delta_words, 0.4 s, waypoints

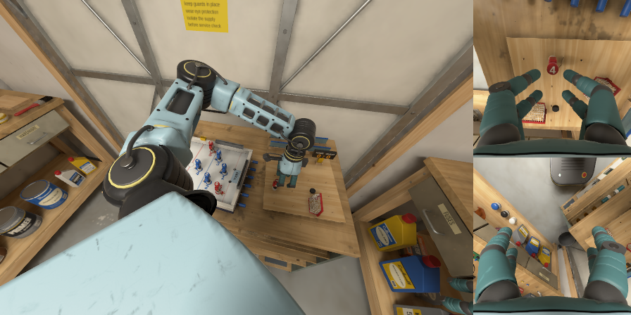R 365 309 -58, 0 100 0, -60 0 80, 112, tips 19 -66 131, 19 66 131, -19 66 131, -19 -66 131. L 176 506 319, 1 100 0, 16 0 99, 32, tips 19 24 131, 19 -24 131, -19 -23 131, -19 24 131. Base. Head 53 50. Camera 598, 0 77 64, 100 0 0

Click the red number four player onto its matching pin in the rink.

R right 0 tipaway 0 L down 38 away 2 tipaway 0t500500500i500500500m500500500r500500500 B500500500 E499500
